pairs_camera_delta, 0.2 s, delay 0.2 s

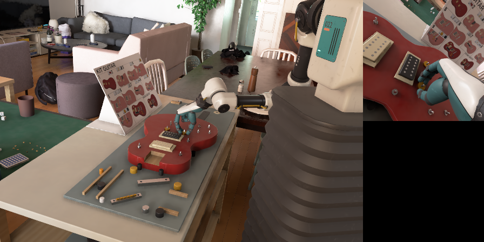R 12 41 1266, -8 91 40, -90 -24 35, 15, tips 13 32 124, 23 61 125, 6 63 124, -10 40 59, -21 39 54. Base. Camera 604, 9 -91 -40

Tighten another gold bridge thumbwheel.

position x=-2 y=+1 z=+0 rotation rx=-2.2 ry=+26.2 rz=+11.4 grip=-15 thumb thumb_x=+4 thumb_y=+13 thumb_z=-3 index index_x=-1 index_y=-3 index_z=-1 middle middle_x=-1 middle_y=-7 middle_z=-2 ring ring_x=+0 ring_y=+1 ring_z=-3 little little_x=+0 little_y=+1 little_z=-2 | base forward=+0 left=+0 turn_left=+0.0
